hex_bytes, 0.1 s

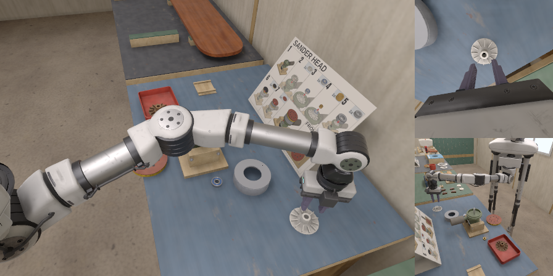R 294 624 350, -1 100 0, 99 1 -15, 35. Base. Camera 1512, 2 73 69, 100 -3 0

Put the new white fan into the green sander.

7FF7FF812800800800AFA800800800
